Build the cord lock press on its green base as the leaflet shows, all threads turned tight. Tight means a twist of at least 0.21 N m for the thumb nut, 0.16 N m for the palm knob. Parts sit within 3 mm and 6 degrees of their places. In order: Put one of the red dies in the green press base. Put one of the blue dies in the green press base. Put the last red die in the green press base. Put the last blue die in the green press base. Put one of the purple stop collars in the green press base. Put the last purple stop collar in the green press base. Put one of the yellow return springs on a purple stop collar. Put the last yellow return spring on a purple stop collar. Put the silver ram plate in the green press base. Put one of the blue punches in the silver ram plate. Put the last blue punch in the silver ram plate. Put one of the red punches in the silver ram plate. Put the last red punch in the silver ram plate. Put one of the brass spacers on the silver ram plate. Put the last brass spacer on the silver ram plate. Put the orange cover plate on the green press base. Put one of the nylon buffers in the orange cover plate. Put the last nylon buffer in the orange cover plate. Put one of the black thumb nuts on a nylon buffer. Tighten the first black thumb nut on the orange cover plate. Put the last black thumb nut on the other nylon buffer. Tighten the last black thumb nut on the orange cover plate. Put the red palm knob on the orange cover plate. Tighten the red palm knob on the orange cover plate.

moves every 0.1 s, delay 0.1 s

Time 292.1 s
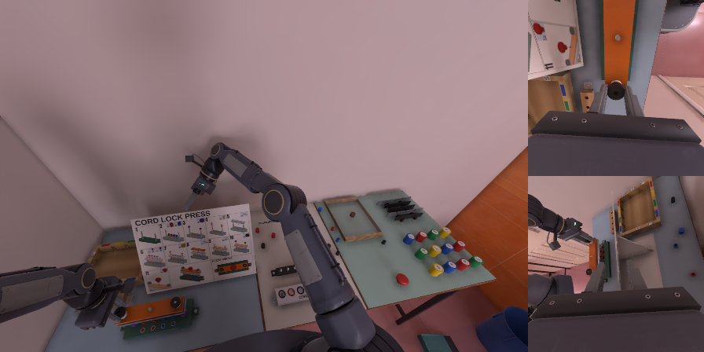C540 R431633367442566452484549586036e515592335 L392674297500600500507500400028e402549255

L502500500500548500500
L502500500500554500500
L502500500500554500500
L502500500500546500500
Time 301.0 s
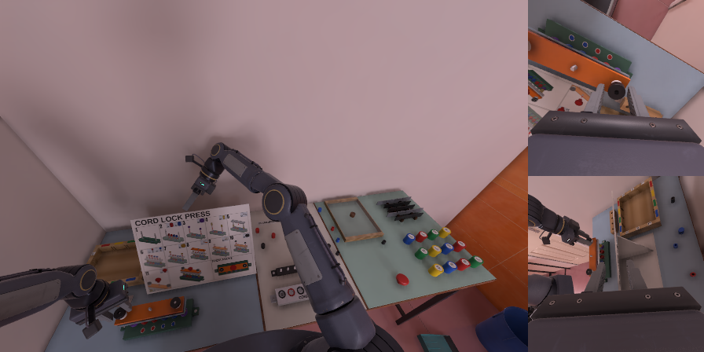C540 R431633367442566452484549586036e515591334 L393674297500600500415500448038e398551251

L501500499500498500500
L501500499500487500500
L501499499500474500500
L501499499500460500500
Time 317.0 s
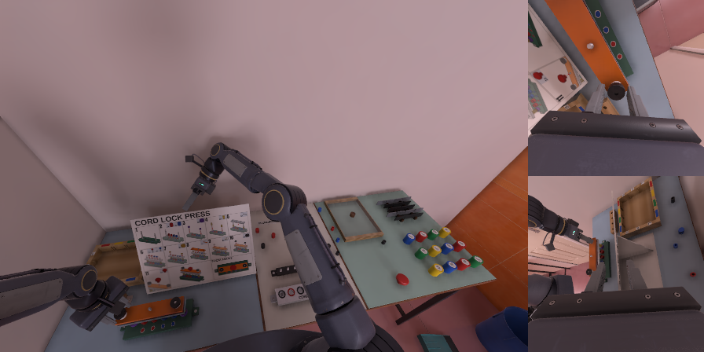C540 R431633367442566452484549586036e515591334 L392674297500600500469500405037e399551253

L502499500500444500500
L501499499500445500500
L501499499500444500500
L501499499500444500500
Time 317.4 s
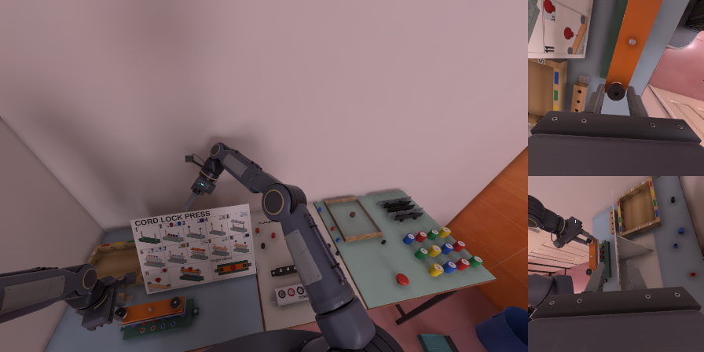C540 R431633367442566452484549586036e515591334 L393674297500600500547500412037e402549256

L501499499500445500500
L501499499500444500500
L501499499500444500500
L501499499500444500500e503499505
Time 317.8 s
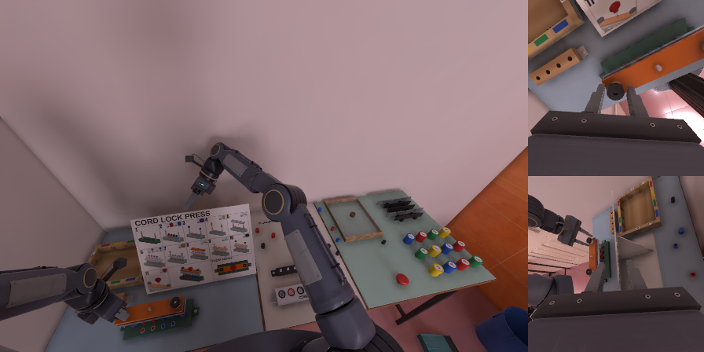C540 R431633367442566452484549586036e515591334 L393674297500600500596500471037e405548258

L501499500500444500500
L501499499500444500500
L501499500500445500500
L501499499500445500500
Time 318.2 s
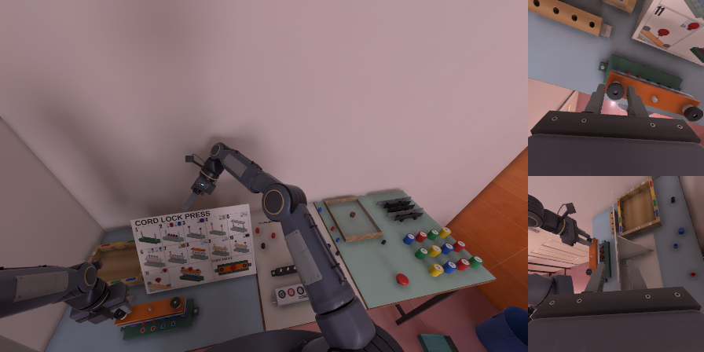C540 R431633367442566452484549586036e515591334 L392674297500600500587500549037e407547261

L501499499500445500500
L502499499500444500500
L502499499500445500500
L501499499500444500500
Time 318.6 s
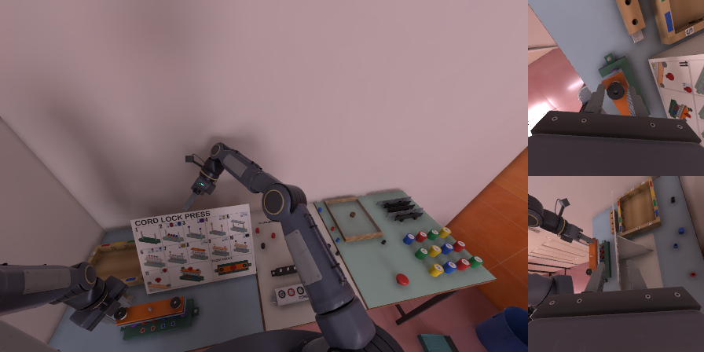C540 R431633367442566452484549586036e515591334 L392674297500600500527500596037e410546264

L501499499500444500500
L501499500500443500500
L501499500500445500500
L501499499500445500500
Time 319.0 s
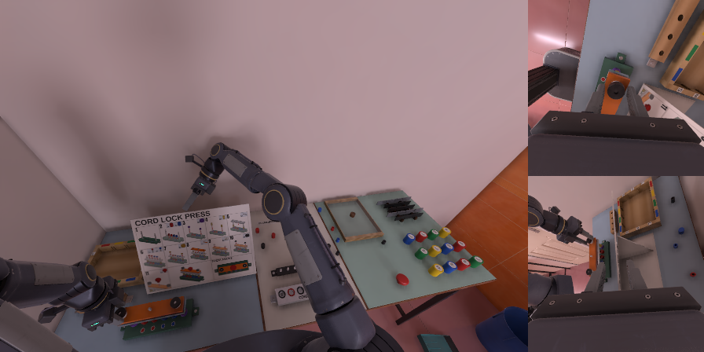C540 R431633367442566452484549586036e515591334 L393674297501600500450500586037e413546267

L501499499500445500500
L501499499500445500500e510500512
L501500500500446501500
L501500499500454501500
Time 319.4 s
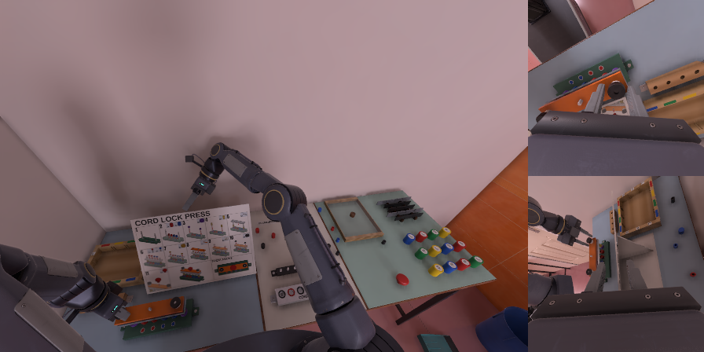C540 R431633367442566452484549586036e515591334 L392674297501600500403501525037e418545272

L501499499500466500463
L501499499500481500500
L501500499500493500500
hold
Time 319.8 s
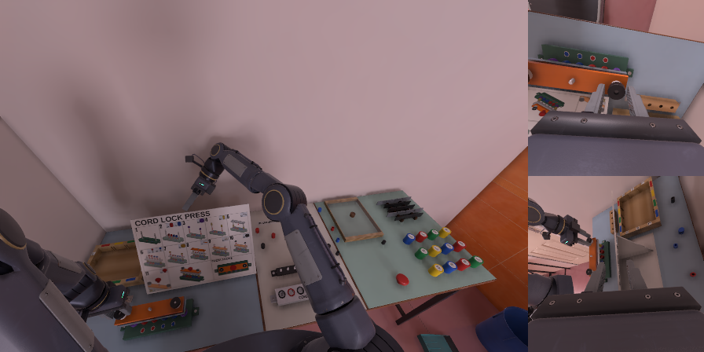C540 R431633367442566452484549586036e515591334 L392674297500600500403500474037e421546276

hold
hold
hold
hold
L502499500500512500500
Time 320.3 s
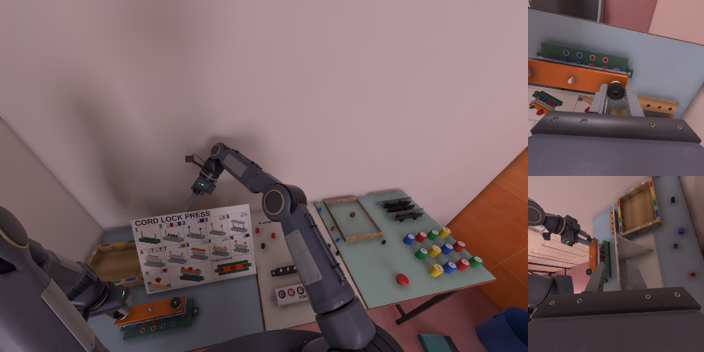C540 R431633367442566452484549586036e515591334 L392675297500600500404500473028e421546276

L502500500500526500500
L502500500500540500500
L502500500500550500500
L502500500500555500500e485501486
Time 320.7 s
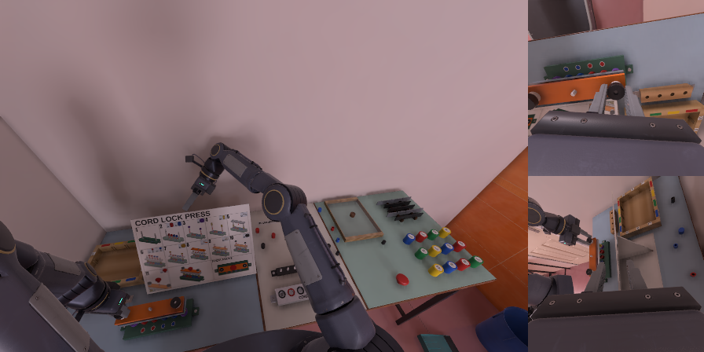C540 R431633367442566452484549586036e515591335 L392675297500600500401500514028e419546274

L502499500500557500500
L502499500500557500500
L502499500500556499500
L502499500500557499500
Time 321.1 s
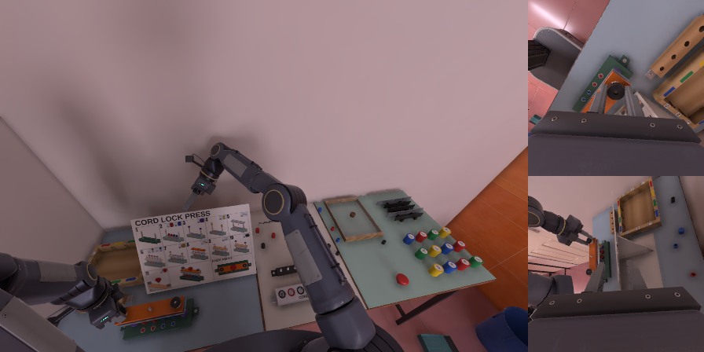C540 R431633367442566452484549586036e515591335 L392675297500600500440500580028e414546269

L502499500500557499500
L502499500500557500500
L502499500500556500500
L502499500500556499500
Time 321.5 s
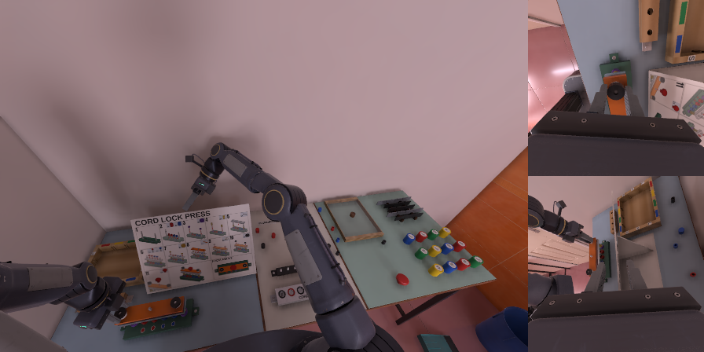C540 R431633367442566452484549586036e515591335 L392675297500600500515500599028e411546265

L502499500500557499500
L502499500500558500500
L502499500500557500500
L502499500500557500500
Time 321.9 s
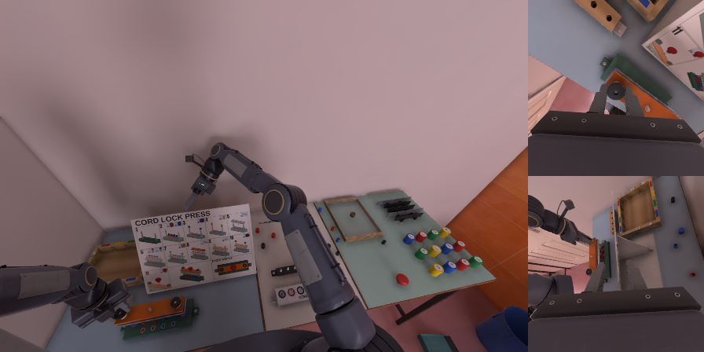C540 R431633367442566452484549586036e515591335 L393675297500600500581500559028e407547262

L502499500500557500500
L502499500500556500500
L502499500500556500500
L502499500500546500500
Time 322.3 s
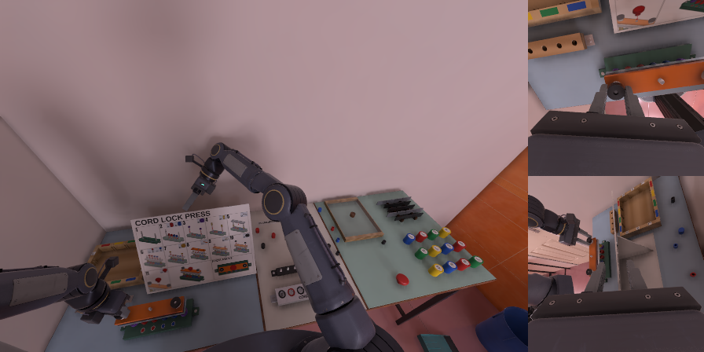C540 R431633367442566452484549586036e515591335 L392675297500600500599500484028e405548259

L502499500500537500500
L502499500500527500500
L502499500500521500500
L502499500500518499500
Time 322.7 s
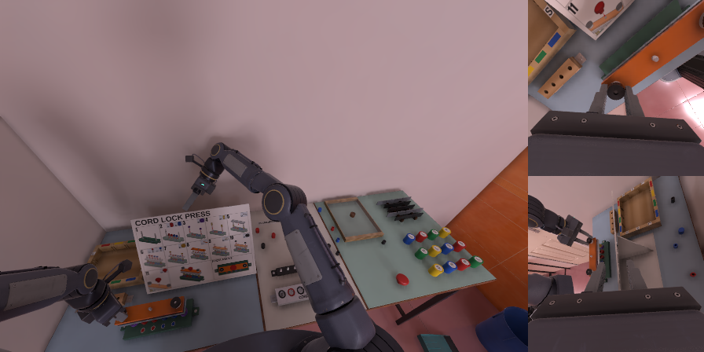C540 R431633367442566452484549586036e515591335 L392675297499600500580500440028e403549257

L502499500501517499500
L502499500501517500500
L502499500500517500500
L502499500500518500500
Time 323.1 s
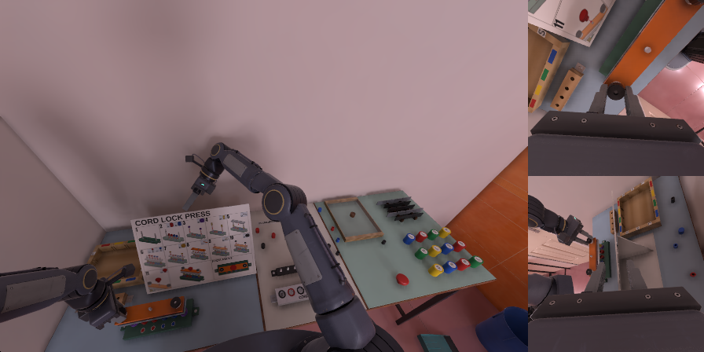C540 R431633367442566452484549586036e515591335 L392675297500600500564500423028e402549256

L502499500500517500500
L502499500500513500500
L502499500500510500500
L501499499500498500500
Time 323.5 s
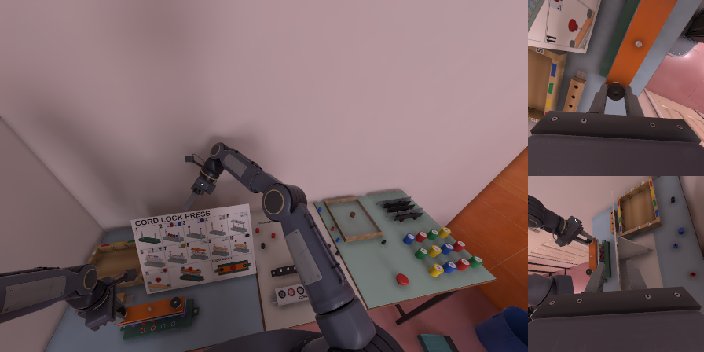C540 R431633367442566452484549586036e515591335 L393675297499600500548500412028e402550256

hold
hold
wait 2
L501499499500505500500
L501499499500511500500
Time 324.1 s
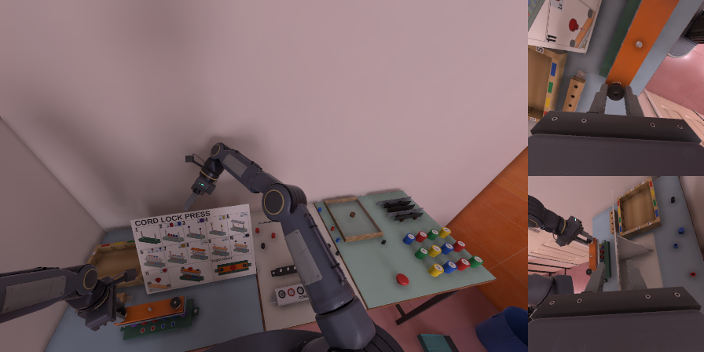C540 R431633367442566452484549586036e515591334 L392675297500600500550500414028e402550256

L501499499501515500500
L501499499500514500500
L501499499500510500500
hold
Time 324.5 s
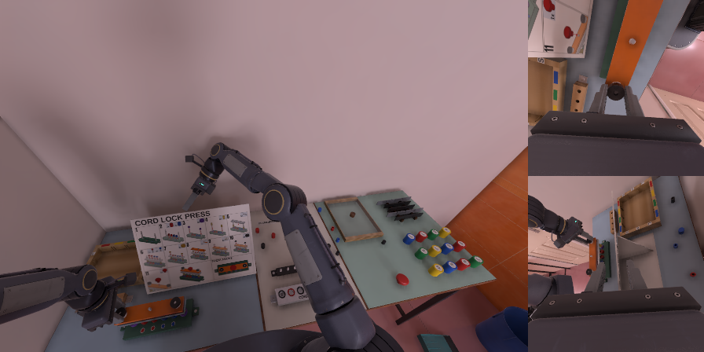C540 R431633367442566452484549586036e515591334 L392675297500600500537500407028e401550255

hold
L501499500500501500512
hold
hold
hold
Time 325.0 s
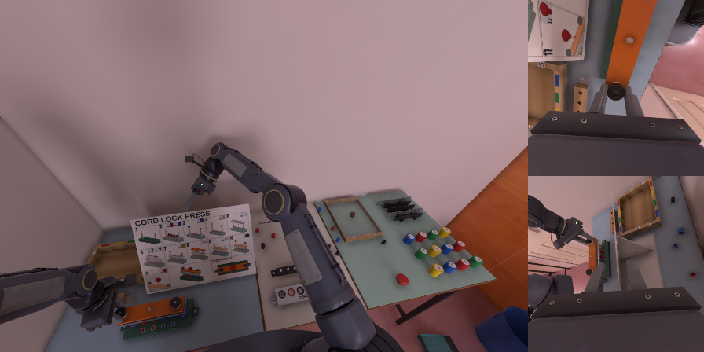C540 R431633367442566452484549586036e515591335 L392675297500600500533500406028e401550255

hold
hold
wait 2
R510491496500500500520 L501490499
R521483493 L497480498
